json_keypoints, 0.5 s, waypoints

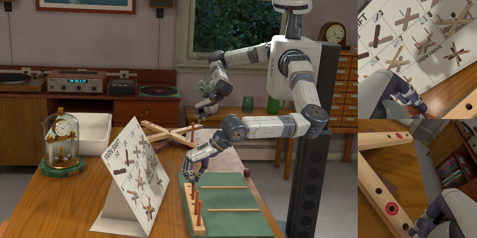R 441 -98 74, 0 0 -100, 90 -43 0, 0, tips 21 44 81, 17 47 124, 7 44 75, -10 40 66, -23 38 60. L 476 673 123, 6 4 -100, -100 0 -6, 1, tips 15 -39 124, 22 -53 125, 4 -57 125, -12 -50 122, -28 -52 109. Base. Camera 509 1983 747, 2 -95 -30, -100 -4 5
{"right": {"points": [441.6, -97.9, 193.6, 432.3, -93.6, 73.6, 450.3, -102.3, 73.5], "thumb": [21.0, 44.1, 80.5], "index": [17.3, 46.9, 124.2], "middle": [6.6, 43.9, 74.5], "ring": [-10.2, 40.1, 66.2], "little": [-22.6, 38.4, 59.5]}, "left": {"points": [468.2, 669.0, 242.4, 465.2, 673.5, 122.1, 486.5, 673.4, 123.4], "thumb": [15.3, -39.1, 124.1], "index": [21.6, -53.4, 124.9], "middle": [4.1, -57.5, 125.2], "ring": [-12.4, -49.6, 121.8], "little": [-28.1, -51.9, 108.8]}, "base": [0.0, 0.0, 0.000]}

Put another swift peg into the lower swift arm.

{"right": {"points": [441.6, -98.1, 193.5, 432.3, -93.8, 73.5, 450.3, -102.5, 73.5], "thumb": [20.5, 43.7, 80.3], "index": [17.0, 48.0, 125.0], "middle": [6.6, 43.9, 74.4], "ring": [-10.2, 40.1, 66.1], "little": [-22.3, 38.2, 60.2]}, "left": {"points": [490.7, 564.7, 266.6, 488.2, 569.1, 146.3, 508.2, 569.0, 147.5], "thumb": [16.3, -48.6, 121.0], "index": [20.5, -48.8, 123.3], "middle": [4.3, -53.0, 123.3], "ring": [-12.4, -50.0, 121.8], "little": [-27.9, -52.6, 108.8]}, "base": [0.0, -0.1, 0.000]}
